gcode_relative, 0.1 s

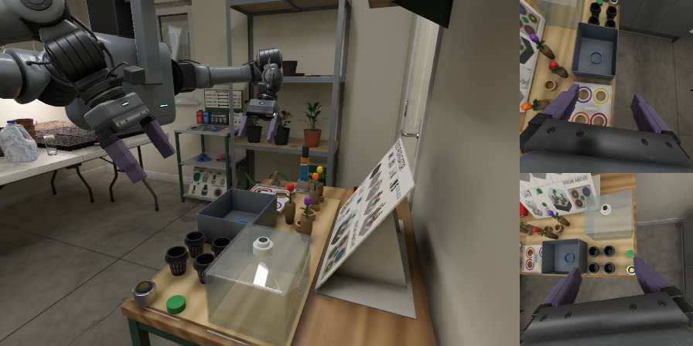R 383 -334 286, 44 21 -87, 16 -98 -15, 94. L 398 120 249, -7 -55 -83, -100 8 4, 94. Base. Camera 760 -737 436, -36 88 -32, 93 37 0

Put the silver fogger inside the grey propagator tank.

T2 G91 G1 X-0.1 Y-0.1 Z0.1
